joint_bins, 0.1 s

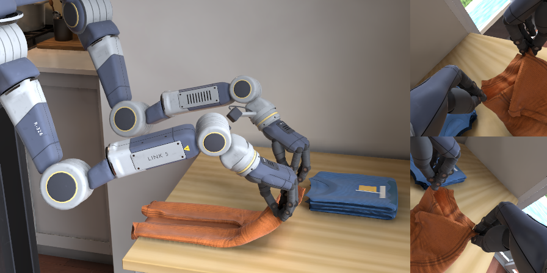R joints 12 36 -29 73 24 -60 -5, 635 -90 105, 12 11 -99, 92 36 15, 0, tips 14 40 125, 21 52 126, 5 45 123, -13 47 122, -28 49 109. L joints -29 38 31 71 1 -63 -22, 638 55 107, 11 -12 -99, -93 32 -15, 0, tips 12 -51 121, 21 -47 125, 4 -53 126, -13 -47 122, -27 -49 109. Torso joints 610. Base. Camera 789 -1219 707, -25 90 -36, 96 26 -1

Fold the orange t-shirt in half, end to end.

130 121 129 141 122 126 133 0 128 128 128 128 128 128 128 128 128 128 128 128 128 128 128 124 123 128 139 128 126 131 0 128 128 128 128 128 128 128 128 128 128 128 128 128 128 128 128 128 128 128
